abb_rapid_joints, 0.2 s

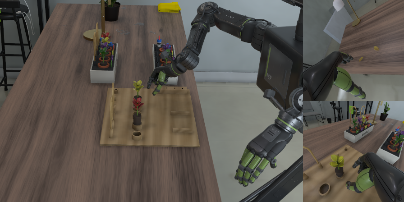R joints 95 70 -118 127 33 -88 160, 449 -370 100, 50 8 -86, 14 -99 -1, 28, tips 15 17 125, 15 77 126, 6 44 74, -10 40 66, -22 39 60. L joints 46 107 -34 128 81 -66 48, 368 422 258, 0 0 -100, -96 -26 0, 96, tips 15 12 123, 21 -106 124, 4 -106 125, -13 -107 122, -28 -104 102. Torso joints 355. Base. Camera 899 1297 1008, -23 -84 -49, -97 24 3
T_ROB_R: MoveAbsJ [95.4,69.9,-118.4,127.2,33.4,-87.6,160.2], vmax, fine, tool0;
T_ROB_R: g_MoveTo 28.5;
T_ROB_R: Set_thumb [14.6,16.9,124.6];
T_ROB_R: Set_index [14.9,77.0,125.6];
T_ROB_R: Set_middle [5.8,43.7,73.8];
T_ROB_R: Set_ring [-10.0,40.4,65.7];
T_ROB_R: Set_little [-21.6,38.7,59.5];
T_ROB_L: MoveAbsJ [45.9,106.7,-33.8,127.8,80.7,-66.5,47.7], vmax, fine, tool0;
T_ROB_L: g_MoveTo 96.0;
T_ROB_L: Set_thumb [15.1,12.0,123.1];
T_ROB_L: Set_index [21.1,-105.7,124.2];
T_ROB_L: Set_middle [4.0,-106.2,125.3];
T_ROB_L: Set_ring [-12.5,-106.9,121.5];
T_ROB_L: Set_little [-28.1,-104.4,102.2];
Set_torso [355.0];
Set_base [0.0,0.0,0.0];

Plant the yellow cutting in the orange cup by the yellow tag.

T_ROB_R: MoveAbsJ [94.7,69.2,-118.4,126.7,32.9,-87.3,160.9], vmax, fine, tool0;
T_ROB_R: g_MoveTo 28.2;
T_ROB_R: Set_thumb [14.6,16.2,124.6];
T_ROB_R: Set_index [14.8,76.8,125.6];
T_ROB_R: Set_middle [5.7,43.8,73.9];
T_ROB_R: Set_ring [-10.0,40.6,65.8];
T_ROB_R: Set_little [-21.4,38.7,59.6];
T_ROB_L: MoveAbsJ [46.0,106.7,-33.9,127.8,80.7,-66.4,47.7], vmax, fine, tool0;
